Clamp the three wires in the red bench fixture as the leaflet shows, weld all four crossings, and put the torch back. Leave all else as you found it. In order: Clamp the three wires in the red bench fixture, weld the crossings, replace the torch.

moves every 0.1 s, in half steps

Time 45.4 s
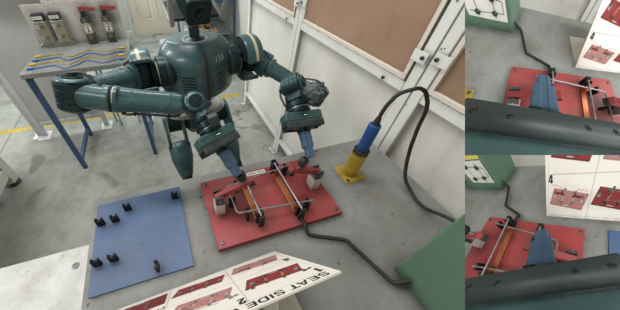C545 R508617352554556437424501435000e404578383 L558619368519558421403500477000e586624464

R531526510500494500500 L469526490500510500500
R525526507500496500500 L473526492500508500500
R521524507 L480522495500506500500
R512514503500498500500 L488512497
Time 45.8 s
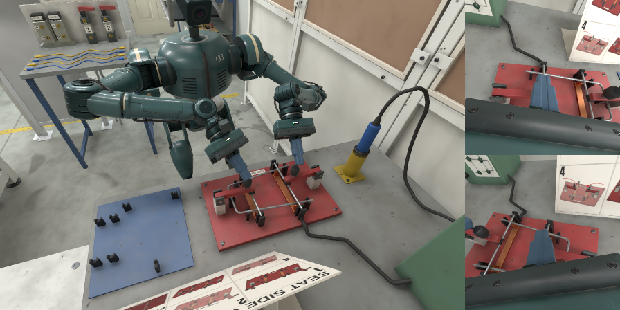C545 R514623354556556439425502433000e409581382 L552625366514558420401501483000e584627463

L496504498500502500500
hold
hold
R500482500 L502482501
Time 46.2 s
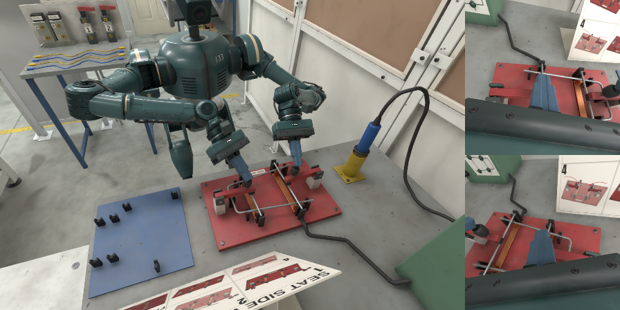C545 R514624354556556439426501433000e409581381 L551625366513558420401501484000e584628463

R497460501501496498500 L503462503500500500540
R487436501499484497500e459472512 L512446512500500500540
R475422502498472495500e434472519 L522438523498500499540
R457422503497466492500e414482525 L533442548498500499540
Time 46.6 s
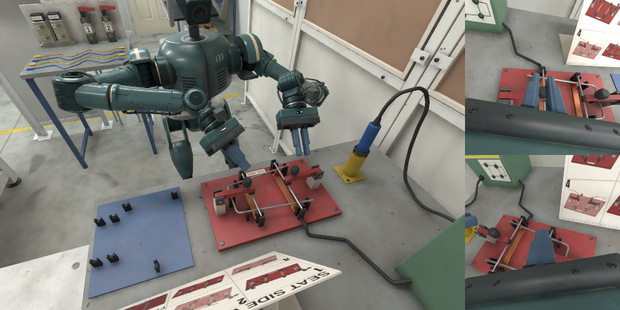C545 R512613354562555444432502427000e401576384 L553616368513558420401500484012e586622463

R442432502497466492500 L541452569497500501540
R431442502496466494500 L546466582497500501540
R422454502496466494500 L550484584
R416464501497466492500 L563498575
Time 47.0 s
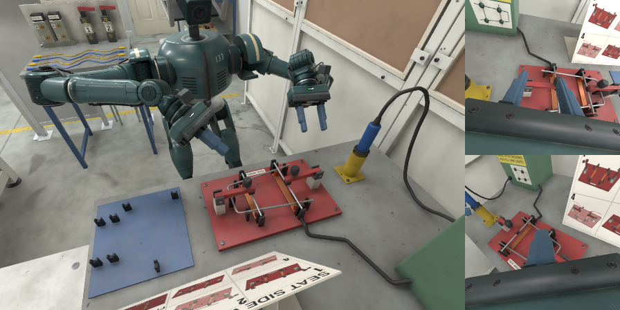C545 R496597355579549463456503410000e380578391 L564606386513556418401500484052e594619479

R414474501499466493500 L574508564498500499500
R414484501498466495500 L584516551
R411490502498464495500 L592520539e509468616
R410494501498464495500 L596522530498502499500e500460601
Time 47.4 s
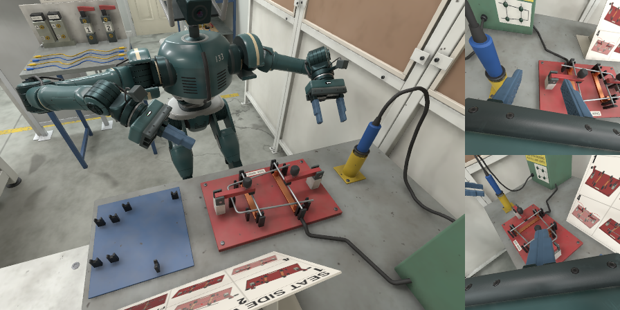C545 R477592355588544484481502402000e365589399 L582609398513555418401500485065e598614505

R413496502496466494500 L597520524e495464583
R430498504498472495500 L596520517
R453500501499480497500 L588518509
R476504500 L564516500
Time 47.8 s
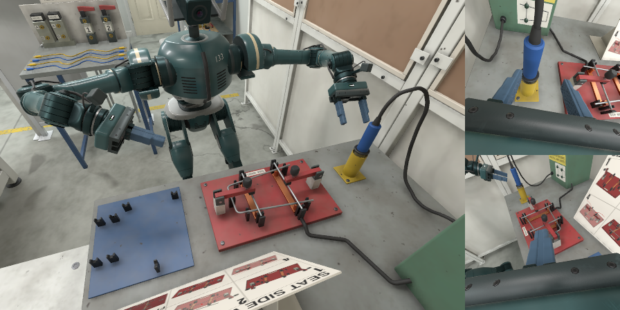C545 R461591356592540501501500400000e359594404 L603613402512554417401500486065e596608518

L534510493
L512504492
L503502497
hold
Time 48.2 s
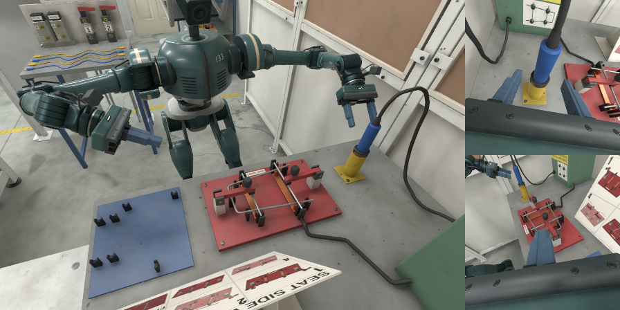C545 R460591356592540502502500400000e359594404 L607614401512554417401500486065e597609517

L499500502498500499500
hold
hold
L502498481
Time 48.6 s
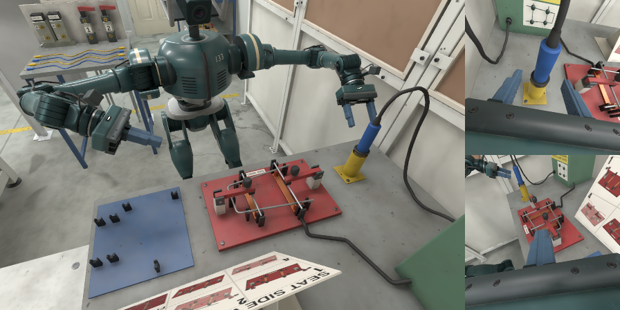C545 R460592356592540502502500400000e359594404 L607614401512554417401500486065e597609518

L506498463
L506498448
L505496441
L505496445
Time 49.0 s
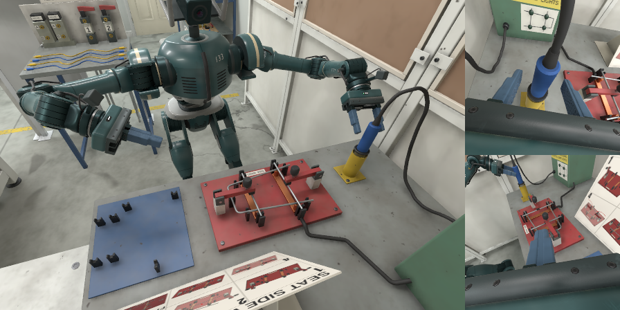C545 R460592356592540502502500400000e359594404 L608614392512554417401500486065e597617504

L504498458
L502500477
hold
hold
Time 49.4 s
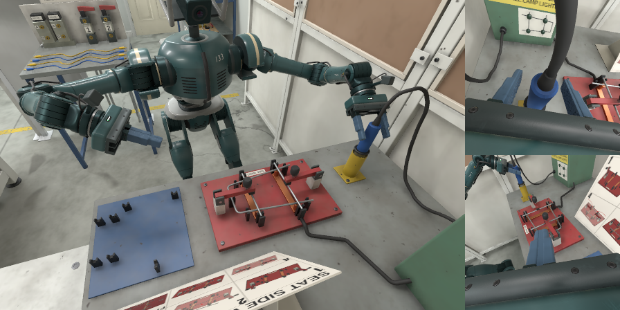C545 R460592356592540502502500400000e359594404 L609614385512554417401500486065e597619497

L500498500500500500460
L500498500500500500460
L500500500500500500460
L500500500500500500460
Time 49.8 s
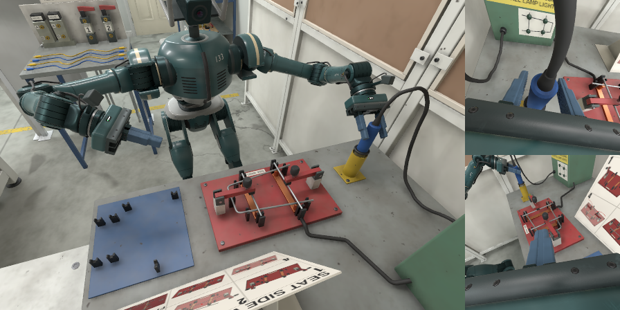C545 R460592356592540502502500400000e359594404 L609614385512554417401500486043e597619497

L500500500500500500460
L500500500500500500461
hold
hold
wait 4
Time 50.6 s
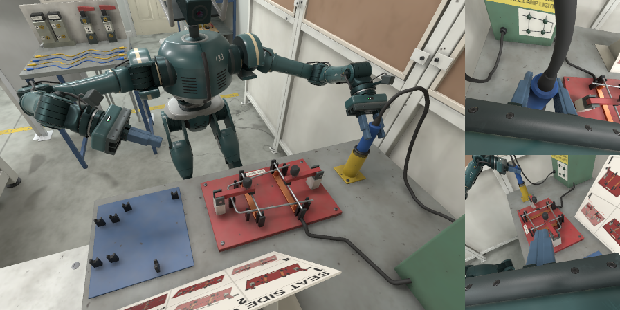C545 R460592356592540502502500400000e359594404 L609614385512554417401500486033e597619497

L500480500
L502458501
L501430503
L498416504
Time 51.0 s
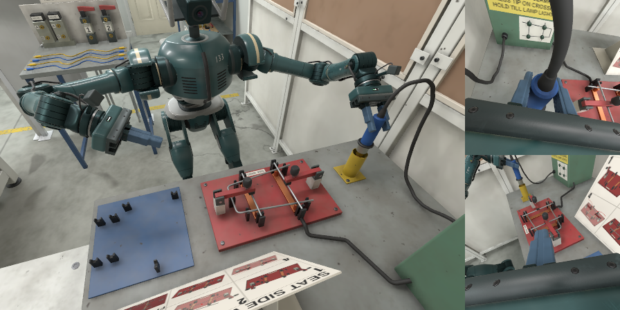C545 R460592356592540502502500400000e359594404 L609604385512555417401500486033e597616494

L497412501
L497416501
L494418499498502499500
L485422500497504501500
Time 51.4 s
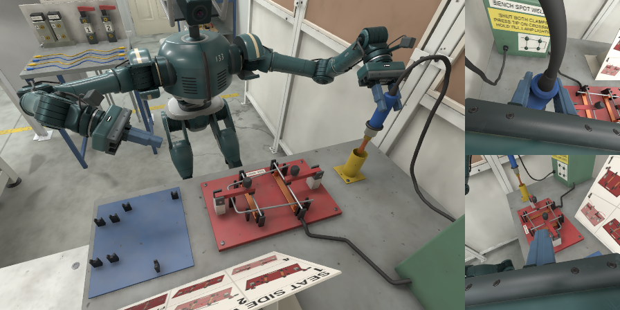C545 R460592356591540502502500400000e359594404 L608587385510555417401499487033e597610485

L454428495497508503500
L423440491496512505500
L399462490496516505500
L392484491496516505500
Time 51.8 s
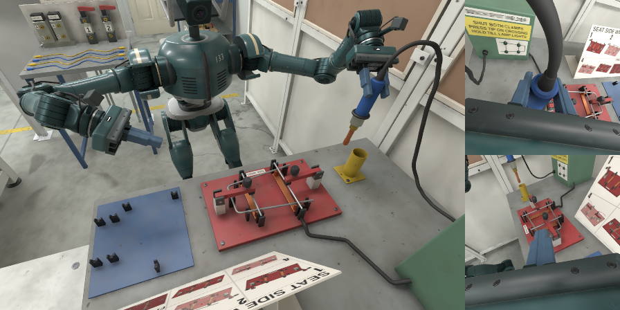C545 R460592356591540502502500400000e359594404 L590577382499553415400493497033e595605478

L390506492496516505500
L391524494496518505500
L393534493498518505500
L395538494498518505500
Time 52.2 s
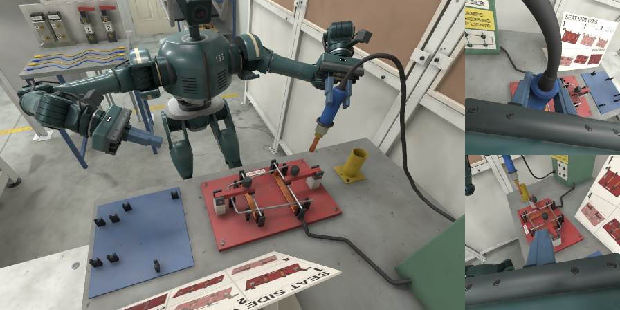C545 R460592356591540502502500400000e359594404 L567584380485551415401487510033e594610474

L398542493498520505500
L406542495498520505500
L433534498497514503500
L462522501497508501500
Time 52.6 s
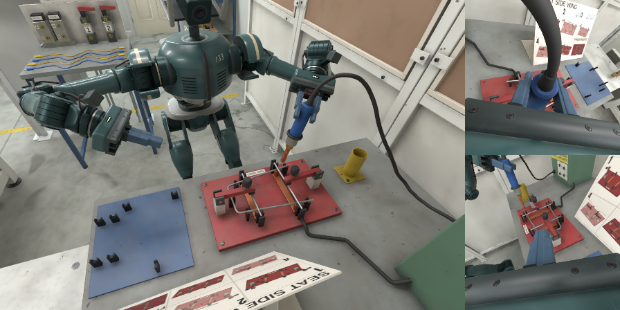C545 R460592356591540502502500400000e359594404 L550594378473548417404483522033e591618472

L484508502
hold
L497496503499502497500
hold
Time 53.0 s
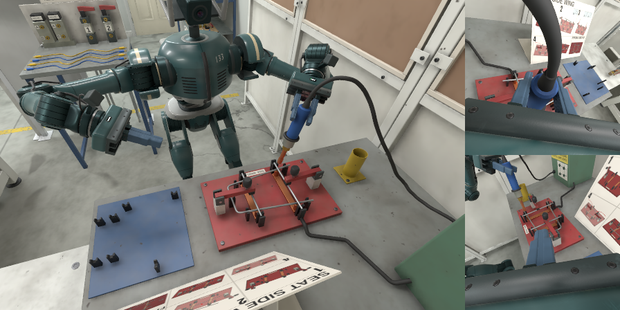C545 R460592356592540502502500400000e359594404 L548595378471548417404482523033e591619472

hold
L497506501
L493518501500500496500
L493524501
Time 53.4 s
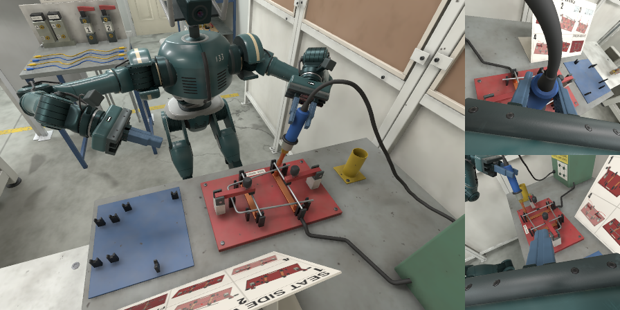C545 R460592356591540502502500400000e359594404 L547598378471549418404483524033e591620473

L495520502
L495520502
L495516502
L496516500
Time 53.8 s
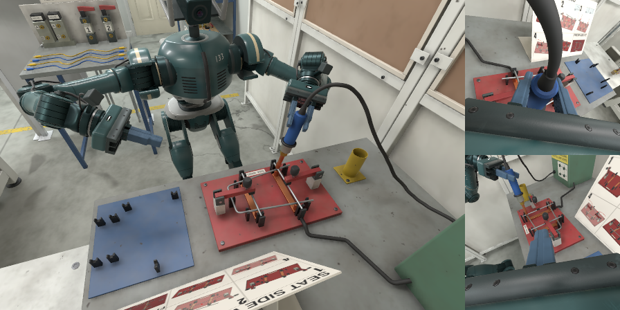C545 R460591356592540502502500400000e359594404 L547600378472547417404484524033e591622474

hold
hold
hold
hold
hold
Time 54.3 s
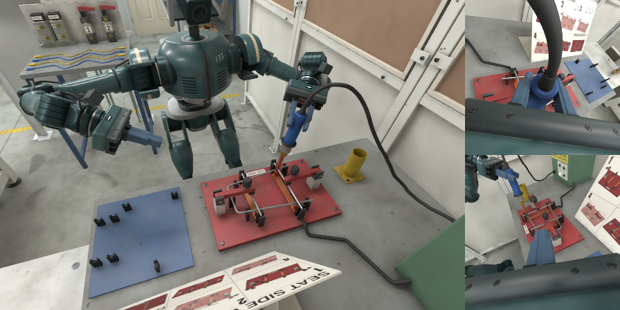C545 R460592356592540502502500400000e359594404 L547600378472547417404484524033e591622474

hold
L498502499
L501484498
L495458496502500501500
L484436491498500504500
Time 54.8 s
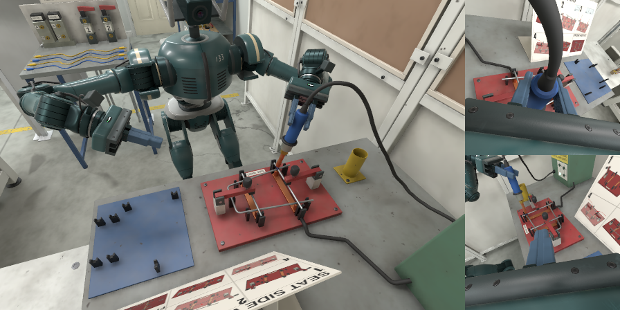C545 R460592356591540502502500400000e359595404 L547597377471549418404482523033e591620471

L464444482497498503500
L446464473497498503500
L429490468498498505500
L424516470498498505500
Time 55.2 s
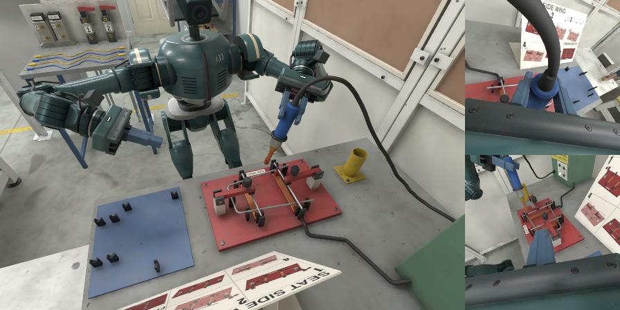C545 R460592356591540502502500400000e359594404 L537590371470546417405477522033e586617461

L433536478496498505500
L449544486496498505500
L468538494
L482528501
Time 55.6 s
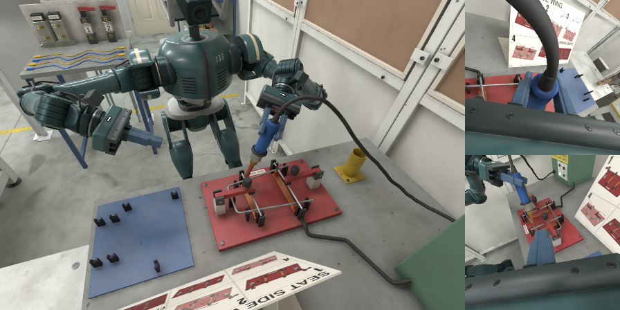C545 R460592356591540502502500400000e359594404 L526600367469543415406473521033e581623457

L488520503
L490516502499500497500
hold
L490518498503502497500
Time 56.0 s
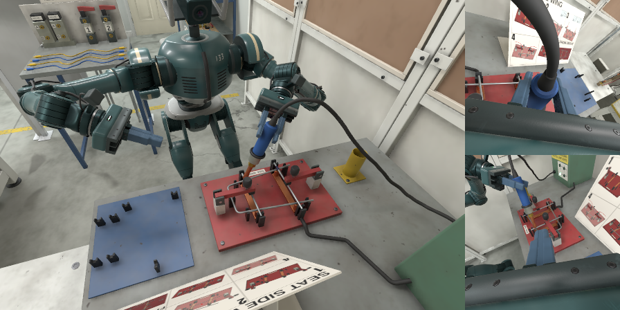C545 R461591356591540502502500400000e359594404 L525602367469541414406473521033e581625458

hold
hold
hold
hold
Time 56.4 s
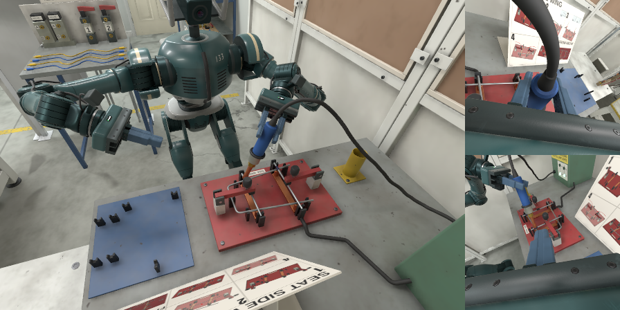C545 R460592356591540502502500400000e359594404 L525602367469541414406472521033e581625458

hold
L494502499
L501482498
L515454491504496495500
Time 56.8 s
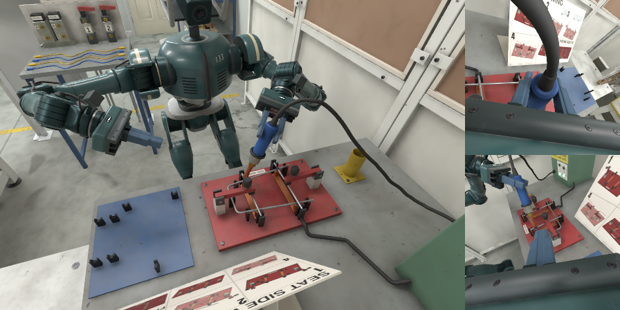C545 R460592355591540502502500400000e359595404 L526601367468543415406472521033e581624457

L530430478501490494500
L534438454501488492500
L531458431501488492500
L520486417501488492500
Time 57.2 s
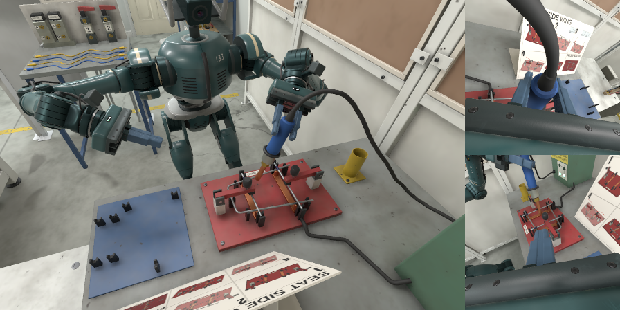C545 R460592356591540502502500400000e359594404 L534590354478546414404474511033e578614450

L507510416501488494500
L494532431502490495500
L485546451502492495500
L485540476
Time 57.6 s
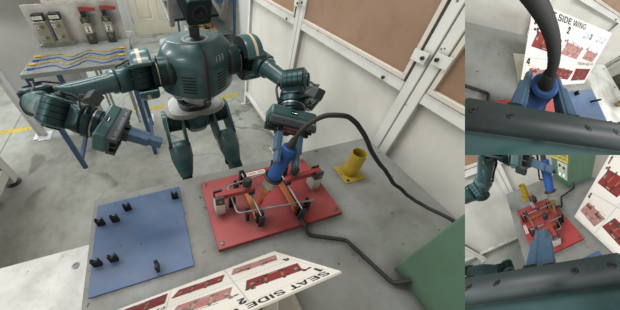C545 R460592356591540502502500400000e359594404 L533599340485548414403476503033e571614443

L490528493
L491518500
L490518502
L491518500
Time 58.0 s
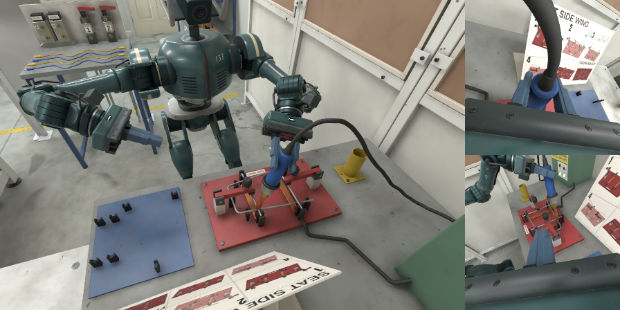C545 R460591356592540502502500400000e359594404 L532601340486547413403477504033e570616443

hold
L493520497
hold
hold
hold
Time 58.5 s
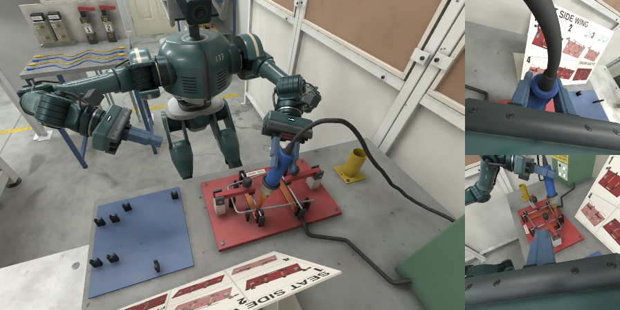C545 R460592356592540502502500400000e359594404 L532601340485546413403477504033e571617443

hold
L497500497
L505478498
L524446504503500493500
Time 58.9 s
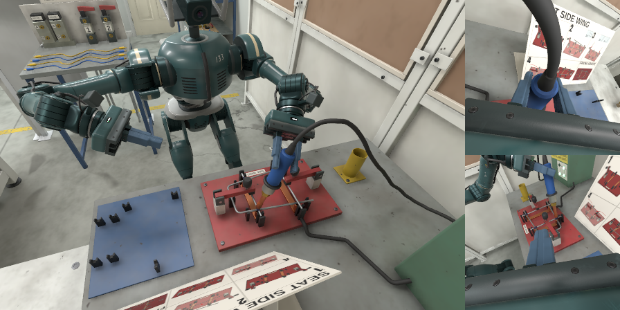C545 R460592355591540502502500400000e359595404 L534599340485548414403476503033e570615442

L547424512501498487500
L571444517501498487500
L587478517501498487500
L582516517501498487500
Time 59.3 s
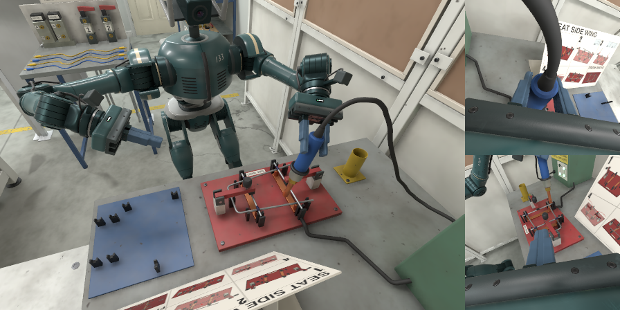C545 R460592356592540502502500400000e359594404 L550591343491550414401484501033e575608445

L564540514503498488500
L533546509502498490500
L509536504
L497530503
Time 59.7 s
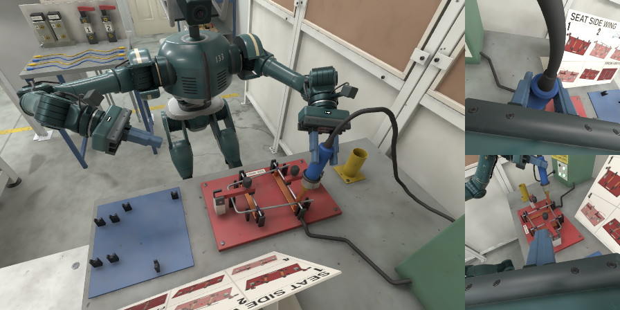C545 R460592356592540502502500400000e359594404 L557599344494552415401488500033e579613451

L497524503501500498500
L496522500
hold
hold
hold
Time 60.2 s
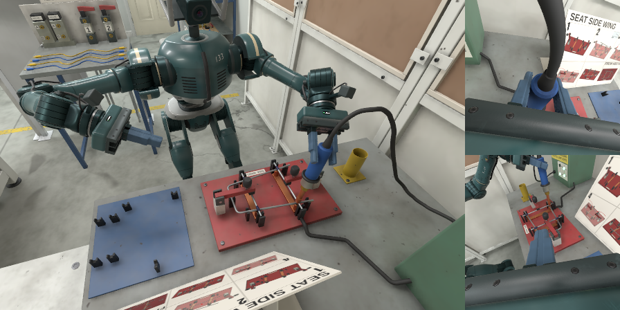C545 R460592356592540502502500400000e359594404 L557600345494550414401489500033e580614451

hold
hold
hold
L499504497
L504482500
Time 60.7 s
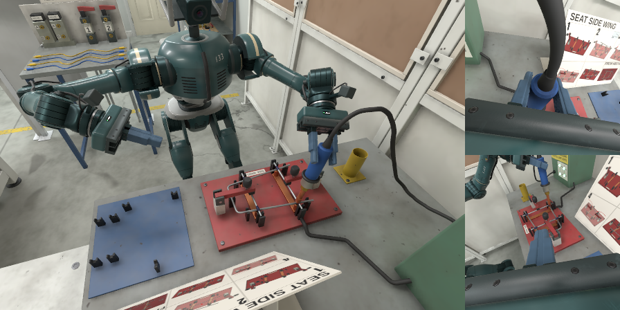C545 R460592356592540502502500400000e359594404 L557600345494551414401489500033e579614451

L515450507504498495500
L529420518501494492500
L548424535500492491500
L570440549499492493500
